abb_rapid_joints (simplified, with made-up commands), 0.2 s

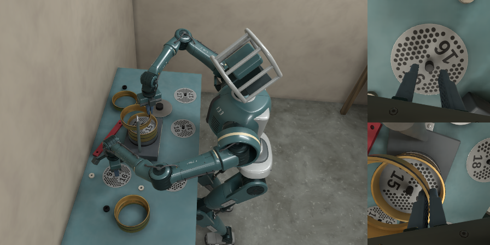R joints 111 31 -108 103 -75 79 -53, 443 -110 192, 1 0 -100, -87 -50 0, 5. L joints 79 24 -92 64 84 -80 61, 572 157 43, 0 0 -100, 34 -94 0, 32. Torso joints 324. Base. Camera 265 1007 1353, 0 -67 -74, -100 -6 5
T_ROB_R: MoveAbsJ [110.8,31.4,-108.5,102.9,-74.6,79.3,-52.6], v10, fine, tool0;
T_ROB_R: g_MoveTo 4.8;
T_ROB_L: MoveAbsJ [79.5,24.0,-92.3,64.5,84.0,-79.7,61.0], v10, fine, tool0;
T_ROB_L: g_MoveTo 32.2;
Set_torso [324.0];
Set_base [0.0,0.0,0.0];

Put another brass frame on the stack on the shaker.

T_ROB_R: MoveAbsJ [111.3,33.6,-110.2,109.4,-75.9,76.9,-48.7], v150, fine, tool0;
T_ROB_R: g_MoveTo 0.0;
T_ROB_L: MoveAbsJ [79.3,23.9,-92.4,64.3,83.9,-79.6,61.0], v10, fine, tool0;
Set_torso [325.8];
Set_base [0.1,0.2,0.0];
